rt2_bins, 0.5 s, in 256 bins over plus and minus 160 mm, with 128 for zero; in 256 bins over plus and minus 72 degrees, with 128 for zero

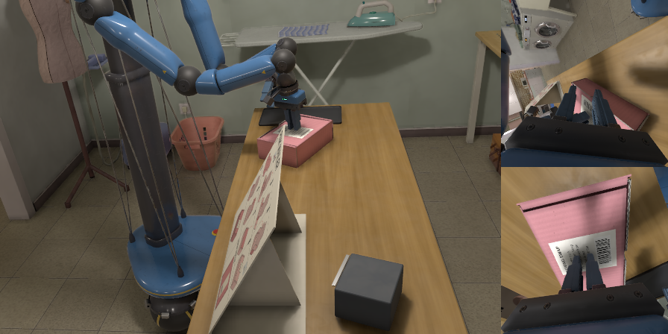R 608 69 93, 4 12 -99, -100 1 -3, 12. L 471 116 137, 12 -77 -62, 13 63 -76, 32. Base. Camera 1444 -1147 749, -57 67 -48, 79 61 -10

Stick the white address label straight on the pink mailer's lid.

0 124 128 121 128 128 128 221 119 133 133 131 123 128 92 128 128 128
